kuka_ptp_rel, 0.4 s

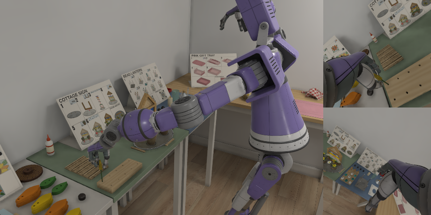R joints 136 82 -63 109 -82 113 -152, 301 -383 588, 0 0 -100, 100 0 0, 96, tips 15 -12 123, 21 106 124, 4 106 125, -13 107 122. L joints 69 66 -77 57 98 -32 -17, 518 528 112, 0 1 -100, -100 0 0, 23, tips 15 -28 124, 24 -66 125, 6 -66 125, -10 -40 66. Torso joints 520. Base. Camera -223 1258 799, 48 -79 -39, -86 -52 0

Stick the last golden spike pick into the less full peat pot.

L: PTP_REL {A1 -0.13, A2 0.11, A3 -0.01, A4 0.23, A5 -0.10, A6 0.31, A7 0.13}
L: GRIP(7.9)
L: SET_thumb({thumb_x 0.7, thumb_y -9.3, thumb_z -0.2})
L: SET_index({index_x -1.8, index_y 6.9, index_z 0.0})
L: SET_middle({middle_x -2.5, middle_y 7.7, middle_z 0.7})
